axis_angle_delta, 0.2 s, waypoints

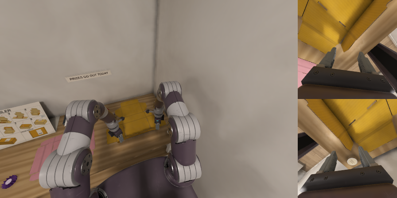R 407 -256 107, -11 0 -99, 86 -50 -10, 68. L 410 75 107, -12 0 -99, -86 -50 10, 68. Base. Camera 20 -29 859, 66 -24 -71, -35 -94 0

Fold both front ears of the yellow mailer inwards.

right position: -0.3 0.0 -2.3; rotation: 0.17 0.37 -0.91 0.5
left position: -0.1 0.1 -2.4; rotation: 0.12 -0.89 0.45 0.1
base: 0.0 0.0 0.0
